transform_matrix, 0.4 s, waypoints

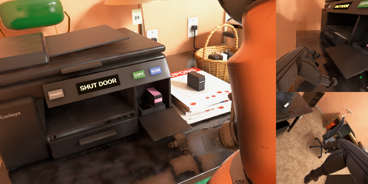R 454 91 331, 0 0 -100, 100 0 0, 81, tips 13 -10 103, 18 89 104, 3 90 105, -11 90 102. L 125 466 42, -1 80 -59, 100 1 1, 44, tips 12 -1 105, 12 -77 105, 5 -37 62, -8 -34 55. Camera -138 65 424, 31 84 -45, 92 -38 -8
right matrix: 0.001 1.000 0.000 0.454 1.000 -0.001 0.001 0.091 0.001 0.000 -1.000 0.331; gripper: 0.081; thumb: 0.013 -0.010 0.103; index: 0.018 0.089 0.104; middle: 0.003 0.090 0.105; ring: -0.011 0.090 0.102
left matrix: -0.017 1.000 -0.006 0.125 0.594 0.015 0.804 0.466 0.804 0.010 -0.594 0.042; gripper: 0.044; thumb: 0.012 -0.001 0.105; index: 0.012 -0.077 0.105; middle: 0.005 -0.037 0.062; ring: -0.008 -0.034 0.055

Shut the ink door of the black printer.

right matrix: 0.001 1.000 0.000 0.454 1.000 -0.001 0.000 0.091 0.000 0.000 -1.000 0.331
left matrix: -0.002 1.000 0.000 0.111 0.612 0.001 0.791 0.504 0.791 0.001 -0.612 0.043
